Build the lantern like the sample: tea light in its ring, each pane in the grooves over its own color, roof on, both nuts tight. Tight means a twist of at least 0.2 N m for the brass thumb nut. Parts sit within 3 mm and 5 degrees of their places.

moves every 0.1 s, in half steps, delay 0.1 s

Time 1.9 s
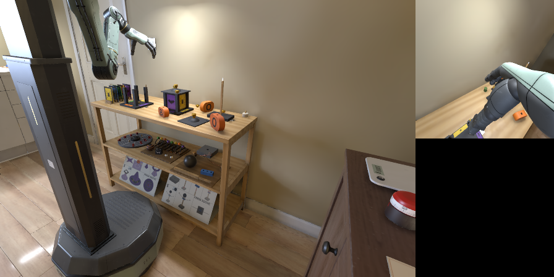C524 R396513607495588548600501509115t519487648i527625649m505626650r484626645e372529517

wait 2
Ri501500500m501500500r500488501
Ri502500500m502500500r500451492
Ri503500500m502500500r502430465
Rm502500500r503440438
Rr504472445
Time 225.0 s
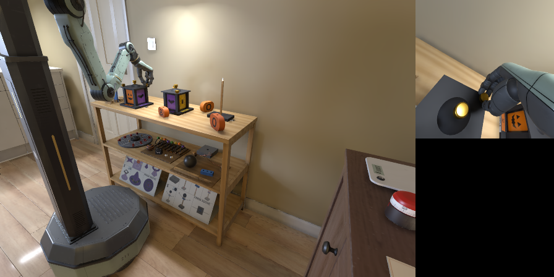C524 R392563618500600500569500572009t508542647i531571649m507571648r487552568e359560527

R501496502497574499500i496484494m500491496
R501496502497558499500
R499496503499530498500t525532486i496483493
Rt524534486i496478492m500495499
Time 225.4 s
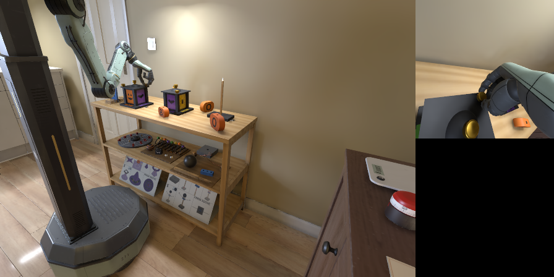C524 R392563617500600500595500530006t511543647i531573650m507564646r487552568e357557535

hold
R497498511498500501500t524534486i495477491
R497498511t513517495i497488496m500499499
R497496511t500499500i500500499m500500499
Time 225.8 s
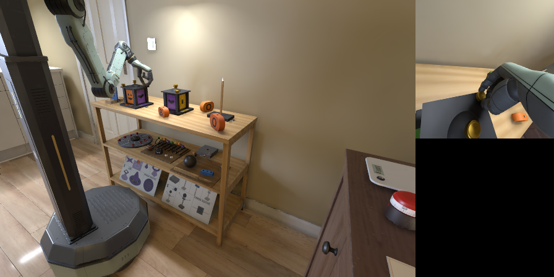C524 R392563616501600500596499526004t511545647i531573650m507562646r487552568e356557536

R499496510m500501499
R498496508t501499500i500501500
Rt503500500i500501500m500501500
Rt503500500i500502500m500501500
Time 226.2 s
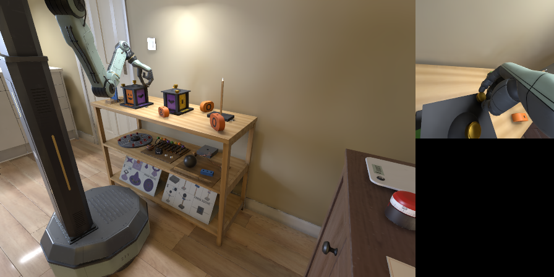C524 R392563617501600500597499526008t508542647i532574650m507564646r487552568e356557536

R497500506t504496500i500504500m500506500r500500501
Rt509490500i500507500m501514502r500498505
R499502505498482501500t512489501m501517503r500499506
R499504503498452501500t512491501i499502500m502515503r500499506
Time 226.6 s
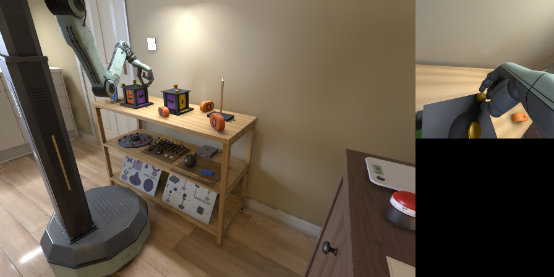C524 R392562617501600501597499526019t512536647i531579650m507571646r487552569e356557537

R499502498498432501500t505498501m501504502r500499506
R499498498500424500500t500502501r500498505
R499500498501424502500t497503500i500499500m500497500r500498504
R500502500501426502500t498502500m500498500
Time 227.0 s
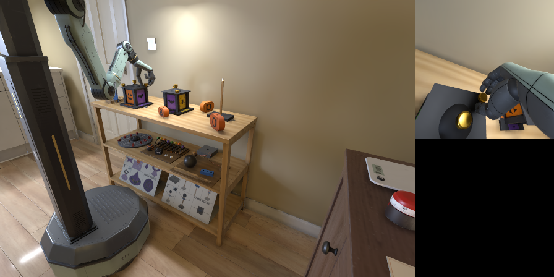C524 R392563618500600499576500566033t521530649i531581650m508582650r487550577e359559529

R500500500500424500500
R502500499500424500500
R501500497501442502500
R500500500501472502500
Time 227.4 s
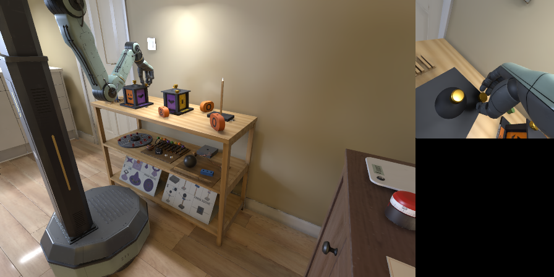C524 R392563618501600499528501596030t520532649i531580650m508580650r487548579e363560526

hold
hold
hold
Rt500503500i500497500m500497500
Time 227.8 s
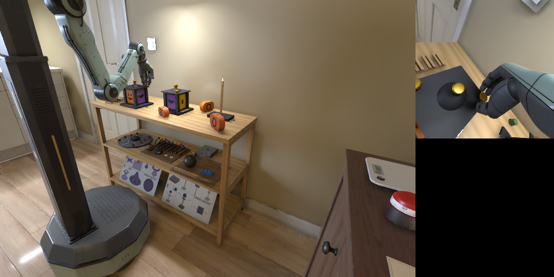C524 R392563618500600500516500599029t520532649i531580650m508580650r487548579e365560526

Rt500504500i500495500m500495500
Rt500504500i500495500m500495500
Rt500504500i500495500m500495500
Rt500504500i500495500m500495500
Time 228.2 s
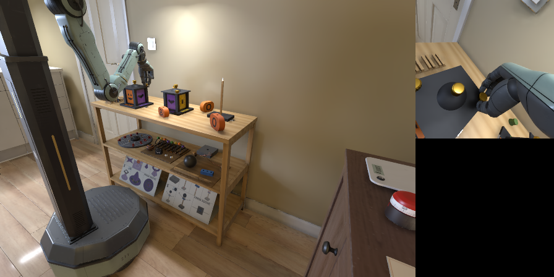C524 R392563618500600500517500599022t520535649i531576650m508576650r487548579e365560526

Rt500499500i500497500m500495500
Rt500506499i499497499m500498499
Rt502519494i498491497m499493496r500500497
Rt503530489i498486495m499488494r500500496
Rm499488494
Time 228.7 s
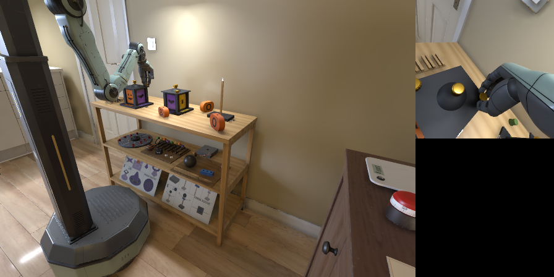C524 R392563618500600500517500599017t520537649i531573650m508572650r487548579e365560526

R500498500500514500500t503529489i498485494m500487494r500500497
R500498500500538500500r500500497
R500498500500554500500t503529489i497485494r500500497
R500498500500558500500t505530488m499486494r500501497
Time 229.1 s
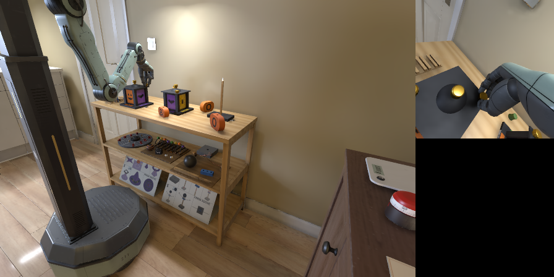C524 R392563618500600500529500596014t518539648i532572649m508572649r487548574e363560526

R502498499499560498500t508532488i496485495m498484493r500501497
R503498498499560498500i496486495r500501497
R503498498500560500500t513531488m498482492r500501497
R505498497498562501500t517531488
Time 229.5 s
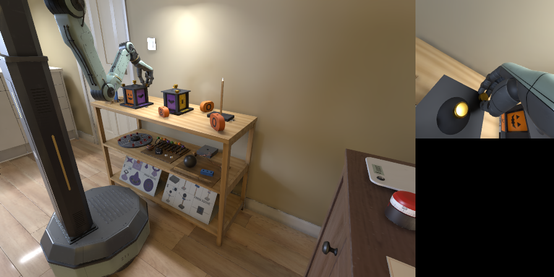C524 R391563618500600500567500574013t511540647i532569649m508574650r487549570e359560527

R502498499498562501500
R500498500497560499500t518531488i496485494m500488494r500502499
R500498500497546499500
R500498500499524498500t523531488i496485494
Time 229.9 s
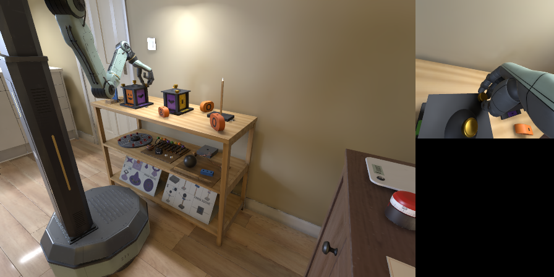C524 R392563618500600500593500537009t508541646i532570649m507569649r487551568e357558534

R501498497500508500500
Rt525531487m500486493
R502498499t526531487i495484493
Rt514516496i497492497m500493497
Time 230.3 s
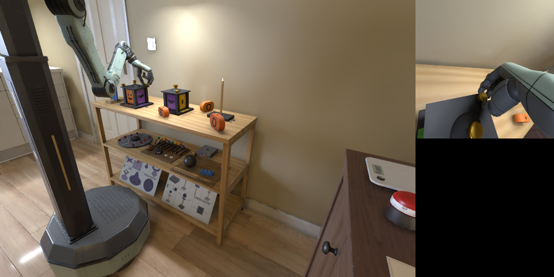C524 R392563618500600500596500528009t508542646i533570649m507571649r487552567e356557536

R502496499t499500500i499500500m499500500
Rt500499500i500501500
R502494499m500500499
R499484498t502500500i500500499m500501500
R499468498i500500499m500502500
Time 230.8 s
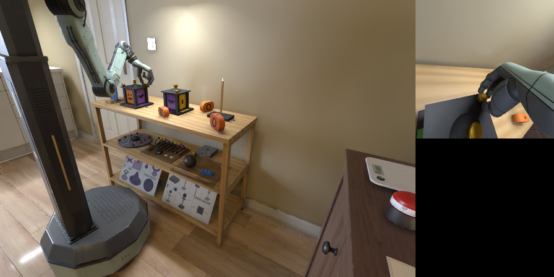C524 R392563618500600500596500527014t506539647i533572650m507571649r487552567e357557537

R497456495505496497500t502496500i500504500m500505501r500500501
R495452487514490489500t506492501i499509501m501509501r500498505
R491450477523486484500t508489502i499511501m501511501r500499506
R490450471528482484500t508488501i498512500m501512500r500499506
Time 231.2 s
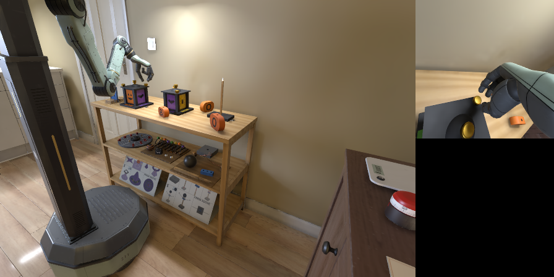C524 R392554617503600506595495530022t510536647i533576649m507577650r487551569e356557537

R489454469529482485500t506489501i499510500m501511500r500499506
R488458468529482485500i499507500m500506500r500498505
R488460468530482487500r500498504
R491464468528484488500t501499500
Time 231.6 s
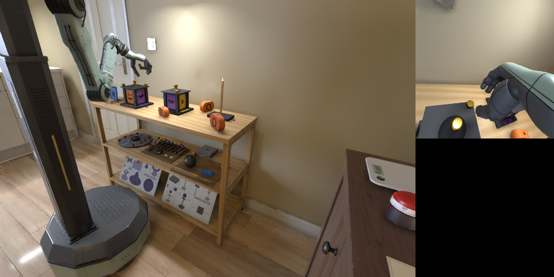C524 R390543611513595528589477539048t518523649i531589650m508590650r487549577e354561523

R494472474523488491500
R494482482518492494500r500500501
R495490491510494497500
hold
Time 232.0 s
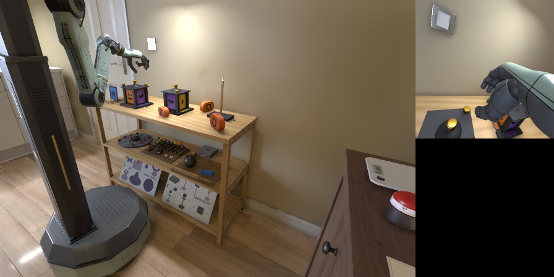C524 R388536606516588545583463542049t519522649i531590650m508590650r487548579e353564508

hold
hold
hold
hold
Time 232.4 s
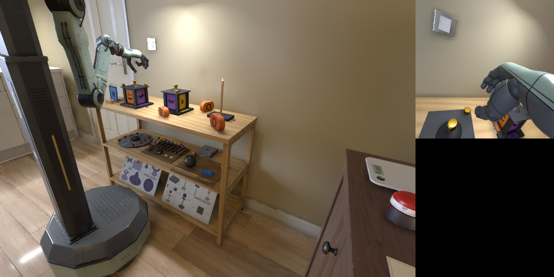C524 R388536606516587546582462543050t519522649i531590650m508590650r487548580e353564507

hold
hold
hold
hold
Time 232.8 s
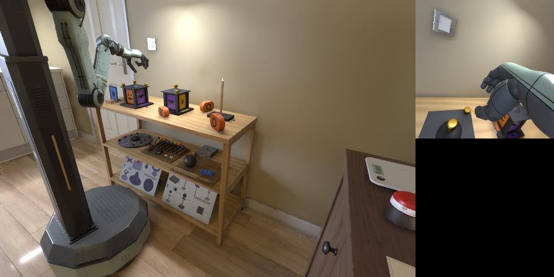C524 R388536606516587546582462543050t519522649i531590650m508590650r487548580e353564507

done
